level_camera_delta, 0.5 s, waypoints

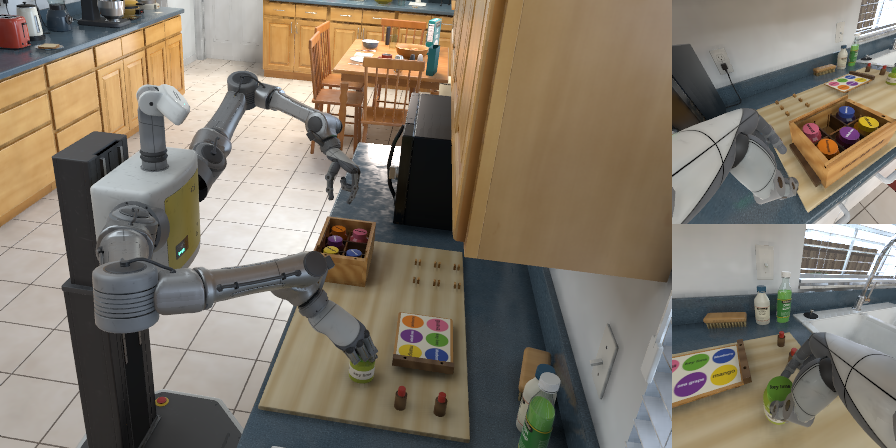R 104 825 1056, 38 87 32, 65 0 -76, 21, tips 14 24 134, 16 74 135, 7 47 76, -11 44 68. L 57 768 1709, -13 91 -39, -95 0 33, 24, tips 14 -23 134, 16 -79 136, 7 -47 80, -11 -43 72. Base. Camera 907, 3 45 89, 100 -6 0

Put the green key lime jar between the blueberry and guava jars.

R500442564500506500485t501520495i503481495m500500495r500501494 L500500500t500500500i500500499m499500500r500500500 B500500500
